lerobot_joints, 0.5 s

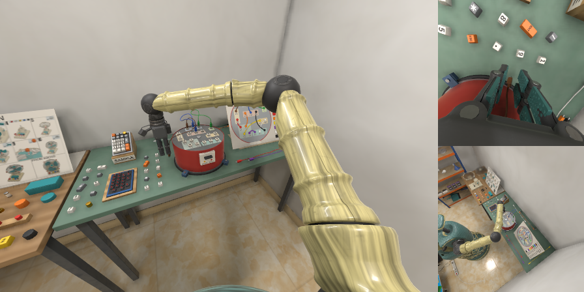R joints 114 20 71 89 -69 -79 -31, 783 47 73, 4 0 -100, 100 9 4, 23. Torso joints 388. Base. Head -18 34. Camera 134 -28 495, 79 -26 -56, -31 -95 0
{"j1.pos": 114.1, "j2.pos": 19.7, "j3.pos": 70.7, "j4.pos": 89.1, "j5.pos": -68.9, "j6.pos": -79.5, "j7.pos": -31.2, "grip.pos": 21, "t1.pos": 388.0, "forward.pos": 0.0, "left.pos": 0.0, "turn_left.pos": 0.0, "pan.pos": -18.0, "tilt.pos": 34.0}

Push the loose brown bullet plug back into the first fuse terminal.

{"j1.pos": 112.9, "j2.pos": 19.6, "j3.pos": 70.3, "j4.pos": 89.4, "j5.pos": -69.8, "j6.pos": -78.6, "j7.pos": -30.8, "grip.pos": 21, "t1.pos": 388.1, "forward.pos": -0.1, "left.pos": 0.0, "turn_left.pos": 0.0, "pan.pos": -17.9, "tilt.pos": 34.0}
